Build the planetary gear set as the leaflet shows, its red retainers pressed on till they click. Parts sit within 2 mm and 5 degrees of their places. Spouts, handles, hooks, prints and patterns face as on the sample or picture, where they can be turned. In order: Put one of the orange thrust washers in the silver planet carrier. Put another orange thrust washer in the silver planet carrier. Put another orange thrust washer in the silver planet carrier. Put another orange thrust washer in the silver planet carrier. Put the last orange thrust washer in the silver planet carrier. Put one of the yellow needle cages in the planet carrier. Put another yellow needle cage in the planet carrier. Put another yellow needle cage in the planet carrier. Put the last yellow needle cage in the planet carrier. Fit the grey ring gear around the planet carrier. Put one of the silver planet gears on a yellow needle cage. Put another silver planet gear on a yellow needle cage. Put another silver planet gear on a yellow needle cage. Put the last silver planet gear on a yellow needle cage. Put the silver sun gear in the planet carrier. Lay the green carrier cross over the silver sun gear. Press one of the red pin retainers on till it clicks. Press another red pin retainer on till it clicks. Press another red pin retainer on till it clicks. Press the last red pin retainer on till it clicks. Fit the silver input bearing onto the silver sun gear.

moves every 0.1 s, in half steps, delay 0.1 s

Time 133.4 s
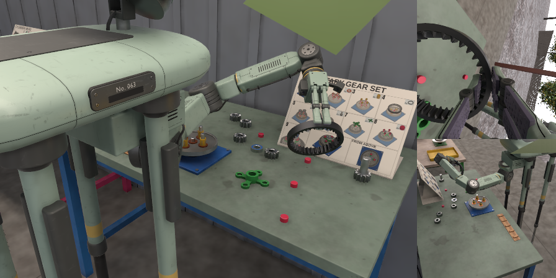C526 R577594476499554416500416446016e498599531

R469458599501468498500
R468458601500468500500
R468460598500468500500
R469460599500468500500
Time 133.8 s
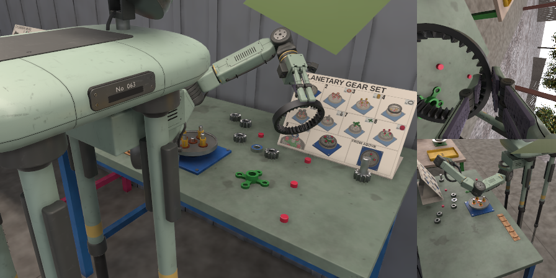C526 R571586497519553418512415448016e482596535

R468458604503466500500
R467456603502466501500
R467458600500468500500
R469458599500468500500
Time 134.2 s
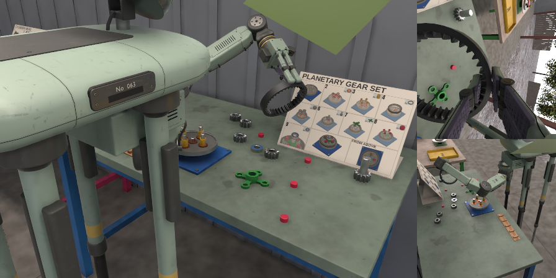C526 R564578519538554425525416453016e469591536

R468458601501466498500
R460460599501466498500
R447466592500466500500
R427478569502466501500
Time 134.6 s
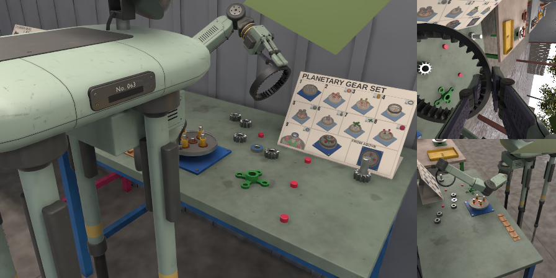C526 R556571540556553436535415460016e461586535

R409490541502468501500
R397506508500468500500
R396518481500468500500
R399526465502468501500
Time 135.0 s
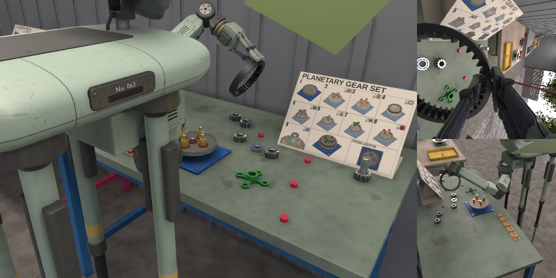C526 R537571547570553452543415470016e440588531

R400528458500468503500
R399530455500470503500
R401530457500470503500
R402528458502470501500
